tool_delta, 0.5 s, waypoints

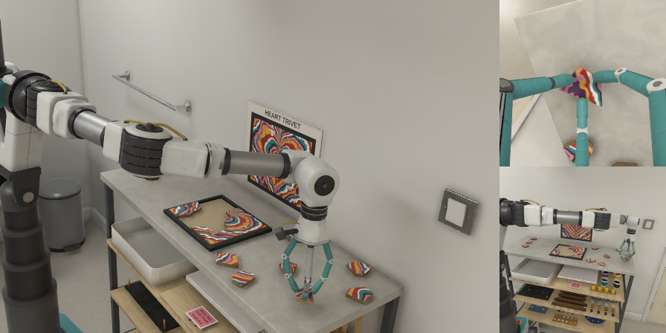R 173 741 1030, 0 100 -1, 11 1 99, 31, tips 0 -20 199, 21 10 200, -20 11 200. Base. Camera 792, 2 38 92, 100 -6 0

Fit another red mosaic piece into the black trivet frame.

R617614496500501588486t500507498i486494496m514493496 B500501500
